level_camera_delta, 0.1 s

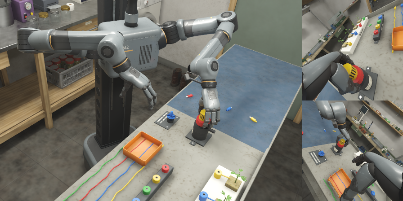R 15 654 867, 0 100 0, 97 0 -25, 96, tips 17 -13 122, 29 106 123, 6 107 125, -18 107 121. L 301 786 931, -1 100 1, -25 -1 97, 52, tips 16 -12 124, 27 -81 125, 6 -80 124, -15 -73 121. Base. Camera 887, 6 60 79, 100 -10 0

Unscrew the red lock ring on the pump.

R499499500500500500500 L497499500500445498485t503488499i499510499m500506499r500500500 B500500500
